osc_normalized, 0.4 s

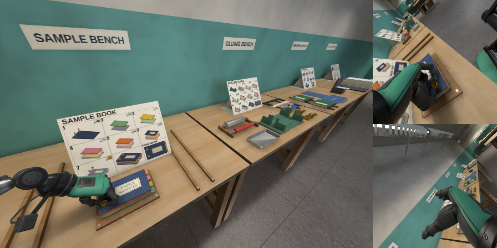R 202 -319 1459, 90 44 8, 41 -89 20, 96, tips 15 -12 123, 21 106 124, 4 106 125, -13 107 122, -28 104 102. L 389 244 868, 1 -1 -100, -35 94 -1, 3, tips 9 -34 107, 26 -59 108, 6 -45 69, -10 -41 62, -21 -40 56. Base. Camera 139 -9 1337, 85 -9 -53, -10 -100 1

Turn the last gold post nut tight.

[0.000, 0.000, 0.000, 0.000, 0.000, 0.000, -1.00, 0.000, 0.000, 0.000, 0.000, 0.000, 0.000, 0.000, 0.000, 0.000, 0.000, 0.000, 0.000, 0.000, 0.000, 0.000, 0.000, 0.000, 0.000, 0.000, 0.000, 0.000, 0.86, -0.026, 0.076, 0.019, 0.036, -0.074, 0.020, 0.000, 0.000, 0.000, 0.000, 0.000, 0.000, 0.000, 0.000, 0.000, 0.000, 0.000, 0.000]
